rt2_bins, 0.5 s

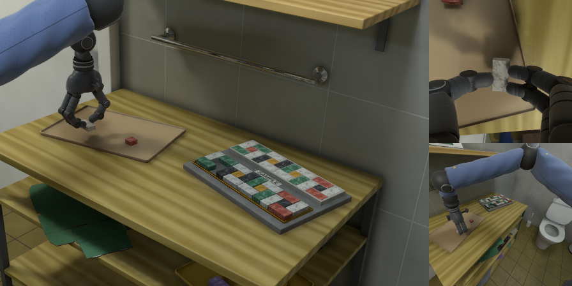R 818 36 51, -1 0 -100, -100 10 1, 20, tips 0 -22 159, 15 20 160, -15 20 160. Base. Camera -149 -1284 793, 69 57 -44, 66 -75 5

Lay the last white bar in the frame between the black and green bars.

0 150 45 138 129 128 199 247 128 128 128 128 128 128 128 128 128 128 128 128
